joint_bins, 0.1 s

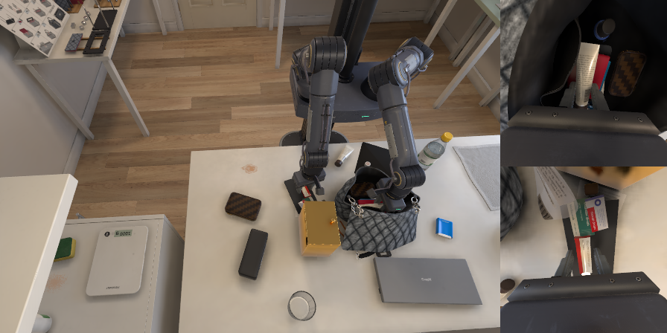R joints -10 52 -23 100 -5 29 -16, 476 -235 772, 0 -1 -100, 27 -96 1, 39. L joints -45 85 -63 66 -128 -64 86, 576 24 801, 0 0 -100, -100 -7 0, 29. Torso joints 504. Base. Camera 962 -458 1746, -52 1 -85, 4 100 -1

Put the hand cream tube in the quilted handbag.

128 128 128 128 128 128 128 83 128 128 128 128 128 128 128 102 128 128 128 128
